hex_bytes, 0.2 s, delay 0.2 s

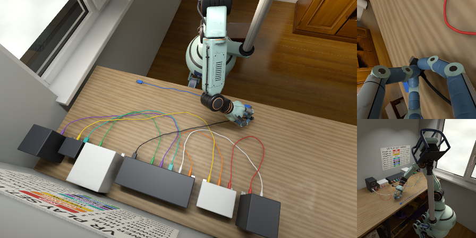R 286 821 372, 75 66 -1, -66 75 2, 5, tips 0 -2 139, 14 2 144, -14 2 144. Base. Camera 1649, -5 91 41, 100 6 0

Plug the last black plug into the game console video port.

800800800800800800E19800800800800800800800800800800800800
